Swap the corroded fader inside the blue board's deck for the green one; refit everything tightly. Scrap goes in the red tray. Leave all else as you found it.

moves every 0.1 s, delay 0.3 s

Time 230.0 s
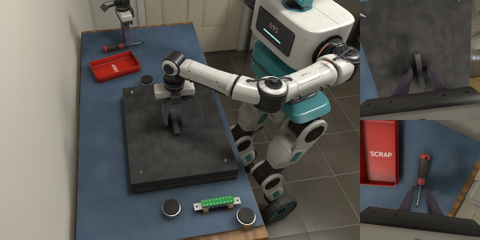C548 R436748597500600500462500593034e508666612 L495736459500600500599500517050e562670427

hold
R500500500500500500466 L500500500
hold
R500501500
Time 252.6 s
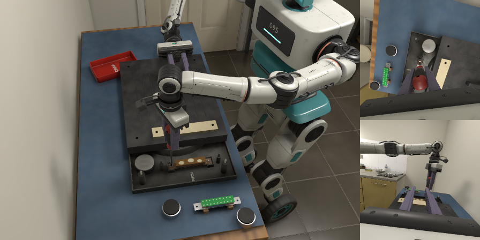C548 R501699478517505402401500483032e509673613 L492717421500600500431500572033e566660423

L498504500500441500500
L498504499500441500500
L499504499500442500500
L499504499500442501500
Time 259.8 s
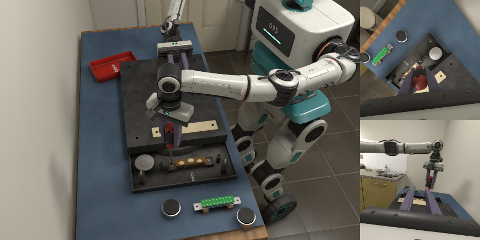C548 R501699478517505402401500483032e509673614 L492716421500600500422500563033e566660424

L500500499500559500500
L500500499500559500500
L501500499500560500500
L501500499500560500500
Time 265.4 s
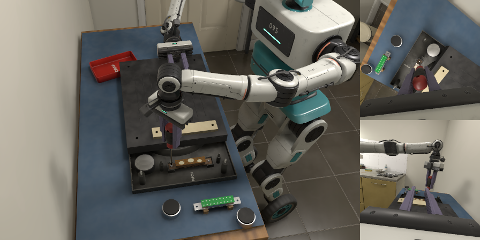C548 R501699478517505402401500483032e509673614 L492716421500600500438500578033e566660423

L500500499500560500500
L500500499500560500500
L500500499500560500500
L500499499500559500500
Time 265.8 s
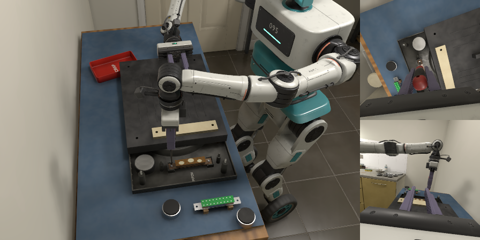C548 R501699478517505402401500483032e509673614 L492716420500600500522500598033e566660423

L500499499500559500500
L500500500500560500500
L500500500500560500500
L499500500500559500500
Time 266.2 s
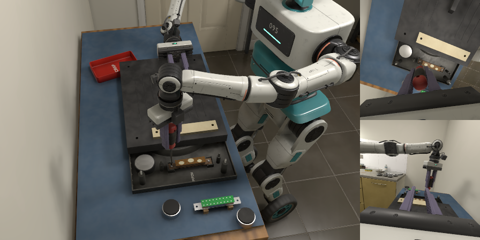C548 R501699478517505402401500483032e509673613 L492716420500600500590500544033e566660423

L499501500500555500500
L500504500500535500500
L500507500500509500500
L500505500500477500500
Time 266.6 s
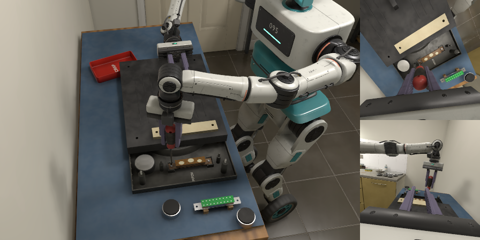C548 R501699478517505402401500483032e509673613 L492716420500600500592500460033e566661423

L500504500500453499500
L500504500500442500500
L501504500500440500500
L501504500501439500500
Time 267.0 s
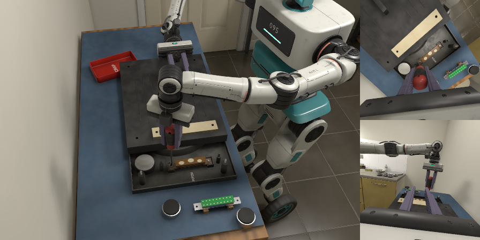C548 R501699478517505402401500483032e509673613 L492717420500600500598500483033e566661423

L500504500501439500500
L500504501500439500500
L500504501500439500500
L500504501501439500500
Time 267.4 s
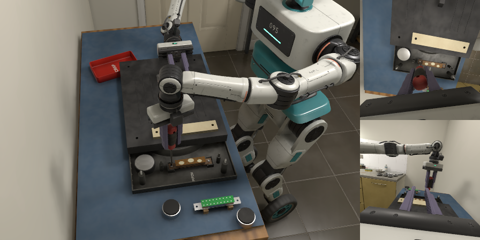C548 R501699478517505402401500483032e509673613 L492717420500600500576500566033e567661422

L499504501501439500500
L499504501500439500500
L499504501500440500500
L499504500501440500500
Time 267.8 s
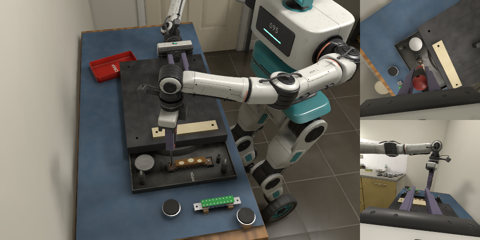C548 R501699478517505402401500483032e509673613 L492717420500600500496500600033e567661422

L498504500501439500500
L498504500500439500500
L498504501500439500500
L499504500500439500500
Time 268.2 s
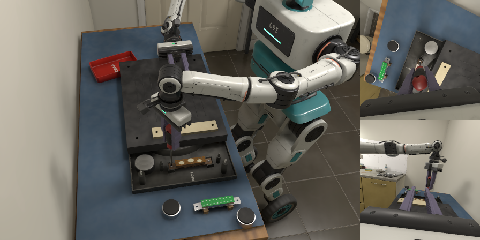C548 R501699478517505402401500483032e509673613 L492717420500600500420500560033e566661423

L499504500500439500500
L499504499500439500500
L499504499500439500500e501497500
L499504499500439500500
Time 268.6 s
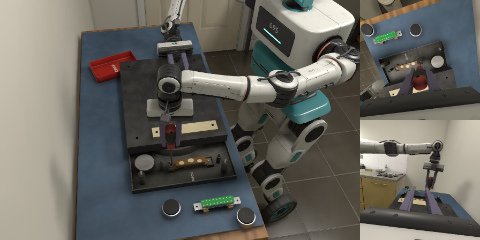C548 R501699478517505402401500483032e509673613 L492717421500600500403500475033e566661423

L499504499500444500500
L499504499500464500500
L499504499500486500500
hold
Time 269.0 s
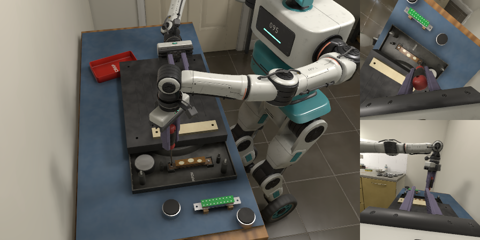C548 R501699478517505402401500483032e509673613 L492717420500600500457500410033e566659424

hold
L499500500
L500496500500503500500
L500495500500524500500
L500497501500547501500
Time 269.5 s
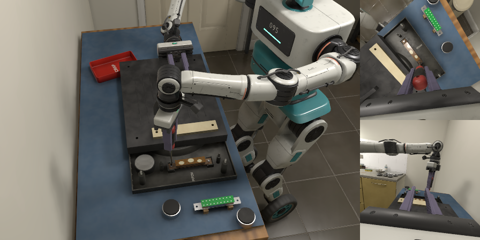C548 R501699478517505402401500483032e509673613 L492717420500600500467500405033e566659424

L500499501500557501500
L500500501500559500500
L500500501500560500500
L500500501499560500500
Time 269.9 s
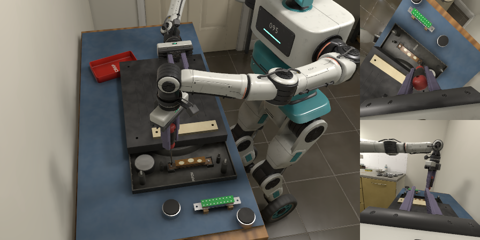C548 R501699478517505402401500483032e509673613 L492716420500600500428500430033e566659423

L501500500499559500500
L501500500500559500500
L500500500501560500500
L500499500500560500500
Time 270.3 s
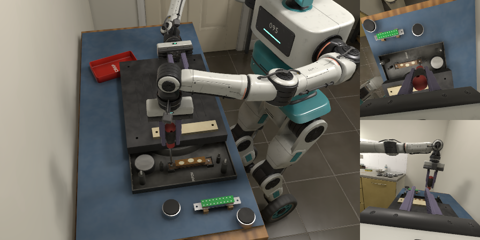C548 R501699478517505402401500483032e509673613 L492716421500600500401500512033e566659424

L501499500500560500500
L501500499500560500500
L501500499500559500500
L500500499500559500500
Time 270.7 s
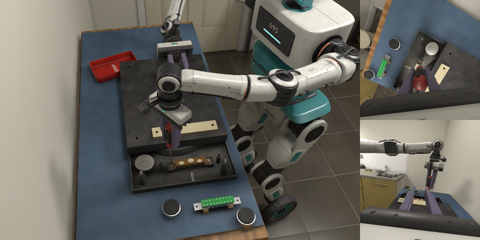C548 R501699478517505402401500483032e509673613 L492716421500600500447500585033e566660423

L500500499500560500500
L500500499500560500500
L500500499500559500500
L500500500500559500500
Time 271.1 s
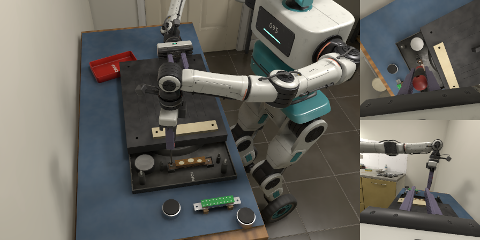C548 R501699478517505402401500483032e509673613 L492716420500600500533500595033e566660423

L500500500500560500500
L500500499500560500500
L500500499500559499500
L499500500500555499500
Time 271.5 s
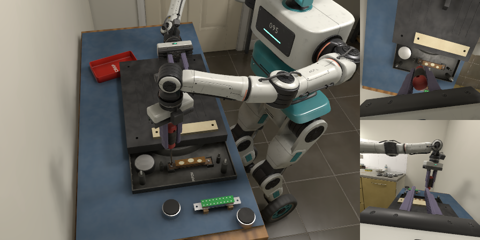C548 R501699478517505402401500483032e509673613 L492716420500600500594500534033e567660422

L499503501500535500500
L500507500500509500500
L501506499500478500500
L501505500500453500500
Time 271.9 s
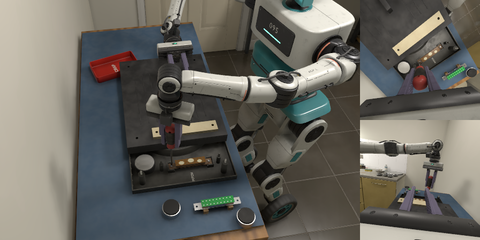C548 R501699478517505402401500483032e509673613 L492716420500600500589500454032e566661423

L501504500500442500500
L500503500500439500500
L500503500500439499500
L500503500500440500500
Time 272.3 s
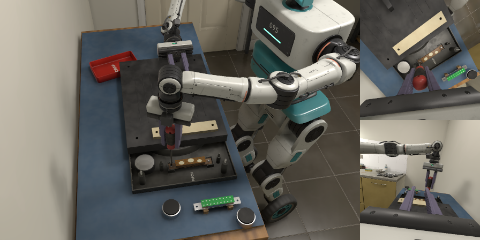C548 R501699478517505402401500483032e509673613 L492717420500600500600500493032e567661422

L501503501500440500500
L500503500501439500500
L500503501501439500500
L500503501500439500500
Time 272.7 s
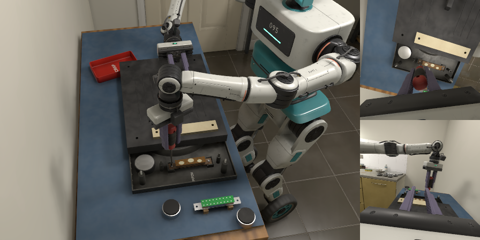C548 R501699478517505402401500483032e509673613 L492717420500600499568501573032e567661422

L499503501500439500500
L499503501501439500500
L499503501500440500500
L499503501500440500500
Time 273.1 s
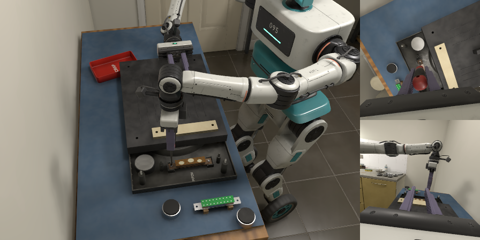C548 R501699478517505402401500483032e509673613 L492717420500600500485500599032e566661422

L499503500501439500500
L499503500501439500500
L498503500500439500500
L498503500500440500500
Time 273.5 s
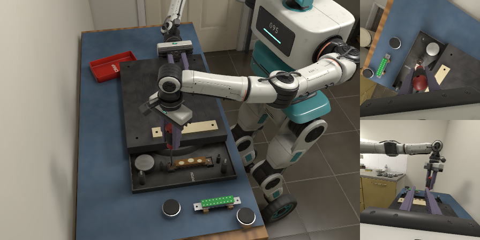C548 R501699478517505402401500483032e509673613 L492717421500600499414500550032e566661423

L499503499500440500500
L499503499500439501500
L499503499500439500500e502497500
L499503499500443500500
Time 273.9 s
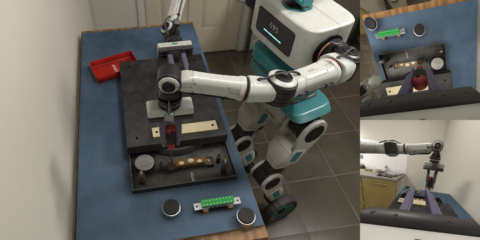C548 R501699478517505402401500483032e509673613 L492717421500600500407500465032e566661424

L499499499500464500500
L499496500500491500500
L500495500500522500500
L500497501499546501500
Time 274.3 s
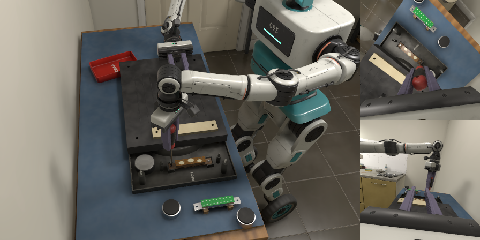C548 R501699478517505402401500483032e509673614 L492717420500600500463500407032e566659424

L500499501500557501500
L500500501500559500500
L500500501500560500500
L500500501500560500500
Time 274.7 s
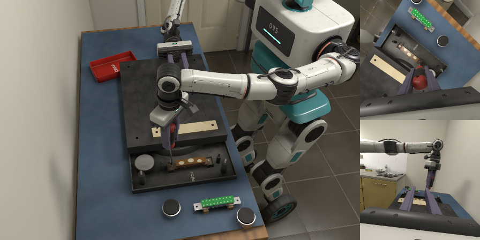C548 R501699478517505402401500483032e509673614 L492715420500600500429500430032e566659424

L501500500500560500500
L501500500500559500500
L501499500500559500500
L501499500500560500500
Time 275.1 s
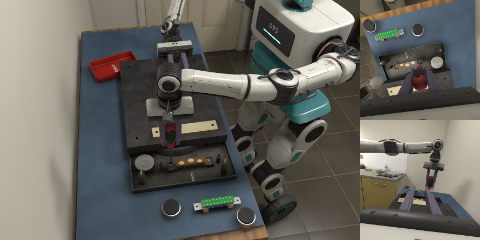C548 R501699478517505402401500483032e509673614 L492716421500600500401500512032e566660424

L500500500500560500500
L500500499500559500500
L501500499500559500500
L501500499500560500500
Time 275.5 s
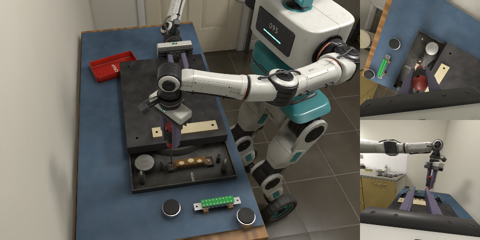C548 R501699478517505402401500483032e509673614 L492715421500600500447500585032e566660424

L500500499500560500500
L500500499500560500500
L500500500500560500500
L500500500500559500500
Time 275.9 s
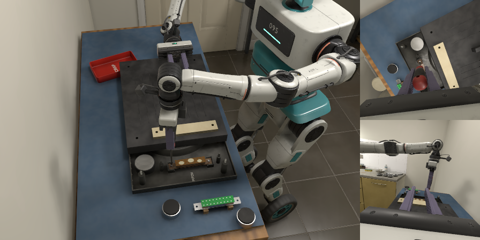C548 R501699478517505402401500483032e509673614 L492715420500600500533500594032e566660423

L500499499501559500500
L500499499500560500500
L499500500500560500500
L499501500500555500500
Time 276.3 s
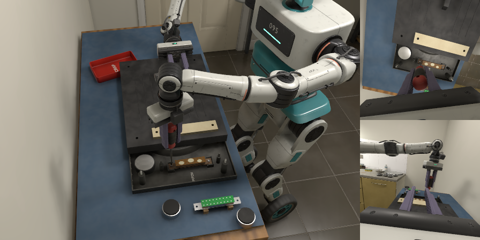C548 R501699478517505402401500483032e509673614 L492716420500600500594500534032e566660423

L500504500500535500500
L500507500
L500505500
hold
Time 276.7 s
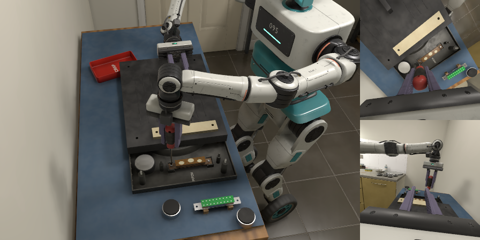C548 R501699478517505402401500483032e509673614 L492716420500600500589500454032e566661423

L500504500500500499500
hold
hold
L500504499
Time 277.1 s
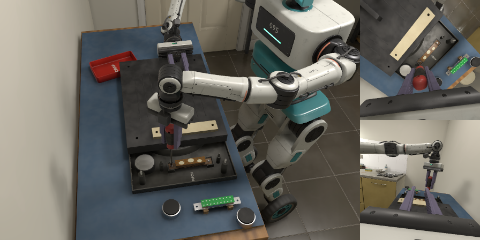C548 R501699478517505402401500483032e509673613 L492716420500600500586500450032e566661423

hold
L500503500500494500500
L500503500500474500500
L501503500500455500500
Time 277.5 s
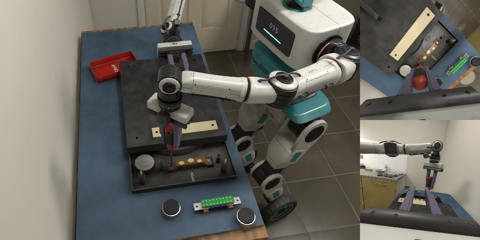C548 R501699478517505402401500483032e509673614 L492717420500600500586500449032e566661423

L501503500500446500500
L501503500500444500500
L500503500501443500500
L500503500501443500500
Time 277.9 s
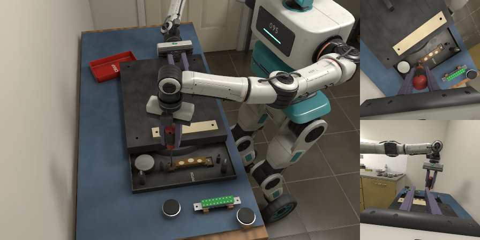C548 R501699478517505402401500483032e509673613 L492717420500600500600500492032e567661422

L500503501500443499500
L500503501500443499500
L500503501500444500500
L500503501501444500500
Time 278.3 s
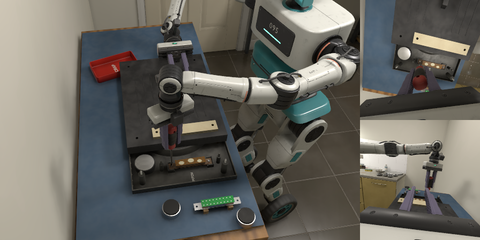C548 R501699478517505402401500483032e509673613 L492717420500600500573500568032e566661423

L500503501501443500500
L499503501500443500500
L499503501500444500500
L499503500501444500500
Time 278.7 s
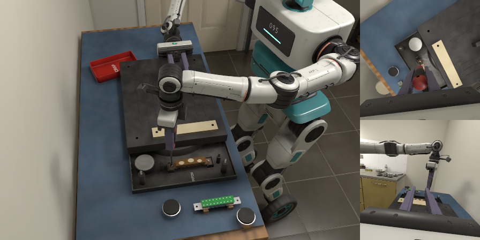C548 R501699478517505402401500483032e509673613 L492717420500600500499500600032e566661423

L499503500501443500500
L499503500500443500500
L499503501500444500500
L499503500500444500500
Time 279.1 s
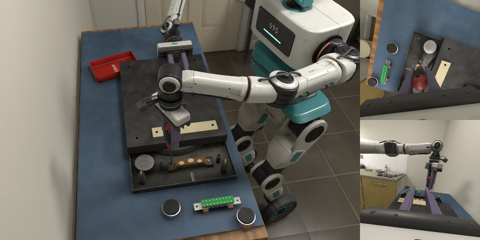C548 R501699478517505402401500483032e509673613 L492717420500600500426500567032e566661423

L499503500500443500500
L499503500500443500500
L499503499500443500500
L499503499500447500500
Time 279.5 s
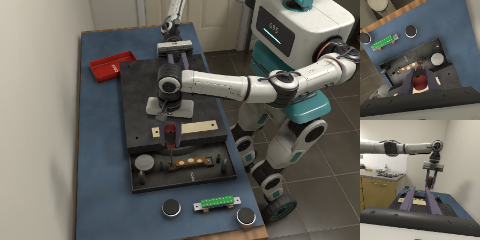C548 R501699478517505402401500483032e509673614 L492717421500600500400500491032e566661423

L499501499500460500500e501495501
L499500500500473500500
L500498500500479500500
L500495500500481500500
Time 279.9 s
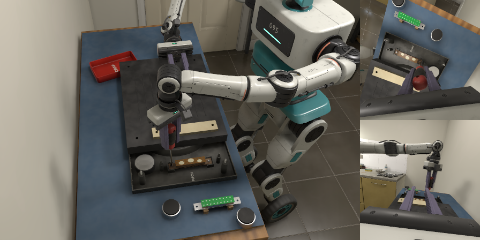C548 R501699478517505402401500483032e509673614 L492717420500600500436500423032e566660424

L500488500500485500500
L500484500500491500500
L500489500500496500500
L500496500
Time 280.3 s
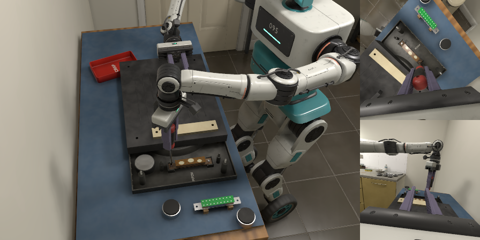C548 R501699478517505402401500483032e509673613 L492715420500600500463500407032e566658425

hold
hold
L502500500500509500500
L504500501500520500500
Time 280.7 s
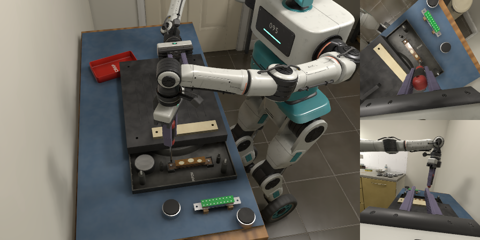C548 R501699478517505402401500483032e509673613 L492711420500600500468500405032e565657426

L507499501500534501500
L510498501500545500500
L512498501500551500500
L511499502500552500500
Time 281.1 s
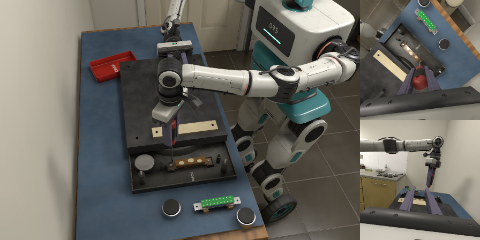C548 R501699478517505402401500483032e509673614 L493711421500600500442500419032e567657423

L511499502500552500500
L511499503500553500500
L511499502500553500500
L511499502500552499500
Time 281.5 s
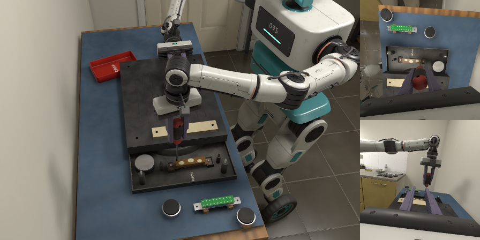C548 R501699478517505402401500483032e509673614 L498711421500600500402500482032e572657417

L512499502500552499500
L512499502500553500500
L511499502501553500500
L511499502500552500500
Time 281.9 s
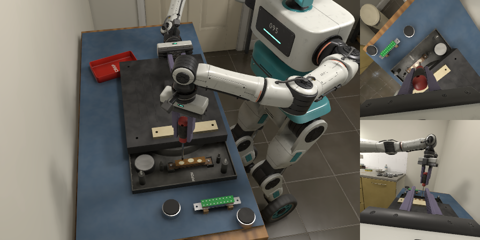C548 R501699478517505402401500483032e509673613 L503710422500600500418500557032e576657412

L511499502500552500500
L511498502500553500500
L511498502500553499500
L511499502500553499500
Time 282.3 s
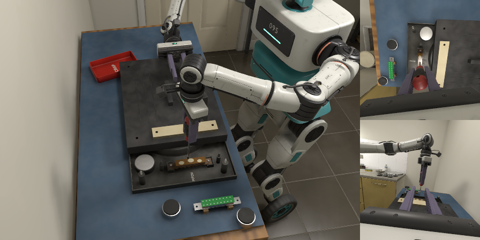C548 R501699478517505402401500483032e509673613 L508710423499600500483500599032e580658408

L511499502500552500500
L512499502500552500500
L512499502500553499500
L511499502500553499500
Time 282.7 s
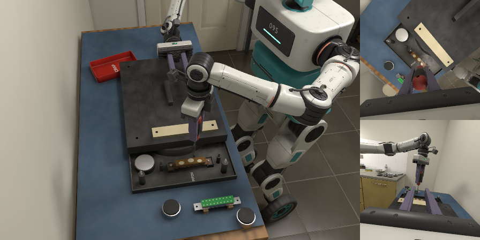C548 R501699478517505402401500483032e509673613 L513710424500600500558500581032e584660406

L511499502500553500500
L511499502500553500500
L511498502500552499500
L511499502500552499500e509494496
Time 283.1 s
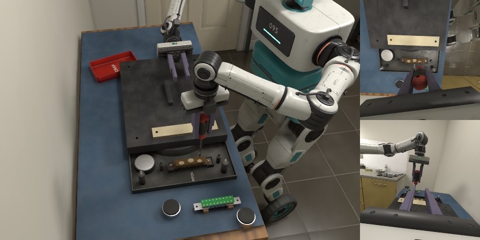C548 R501699478517505402401500483032e509673613 L518709425500600500599500515032e587661403

L510501502500553500500e509491496
L508501501500553500500e508496496
L506504500500553500500e504502497
L504506500500551499500
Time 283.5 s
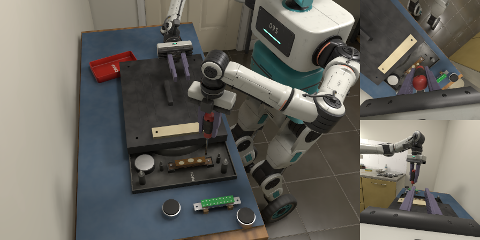C548 R501699478517505402401500483032e509673613 L522709425500600500580500441032e591660401

L502507500500546500500
L500506500500538500500
L500504500500523500500
L500502501500509500500
